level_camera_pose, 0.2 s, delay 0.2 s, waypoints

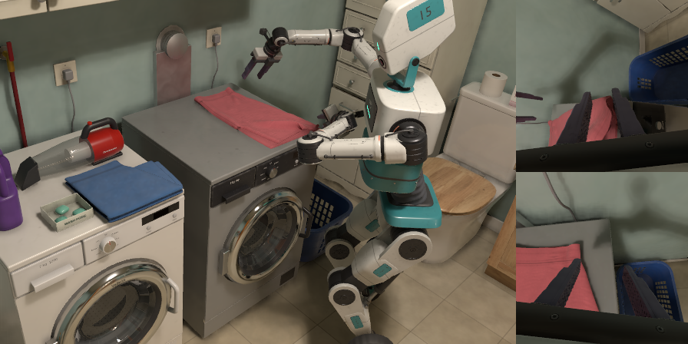R 58 989 2243, -38 85 36, 83 15 53, 72. L 356 1042 1965, -18 47 86, 54 78 -31, 35. Base. Camera 1937, 5 56 83, 100 -8 0
R514747811462585536583515553072 L589761741482547586554578469035 B500500500

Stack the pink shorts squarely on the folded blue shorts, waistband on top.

R523745803475591532596518521075 L589754732479558579555574461045
